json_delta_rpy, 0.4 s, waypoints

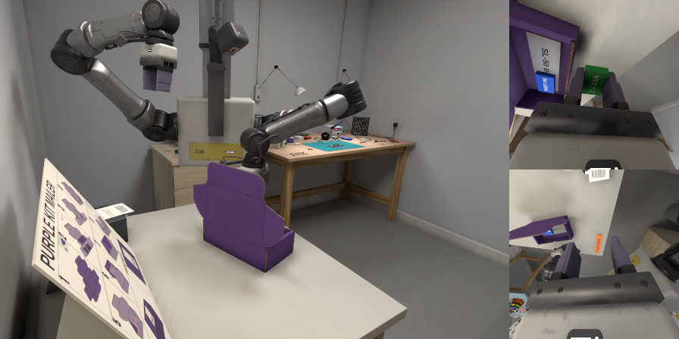R 402 -151 409, 10 -9 -99, -70 -71 0, 50. L 425 120 94, 0 1 -100, -81 59 0, 31. Base. Camera 1260 33 437, -95 10 -29, 9 99 4

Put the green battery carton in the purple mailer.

{"right": {"position": {"x": 0.2, "y": -0.3, "z": 0.5}}, "left": {"position": {"x": 87.6, "y": -49.2, "z": 2.3}, "rotation": {"roll": 0.0, "pitch": 0.3, "yaw": -8.2}, "grip": 0.32}, "base": {"forward": 0.0, "left": -0.1, "turn_left": 0.0}}
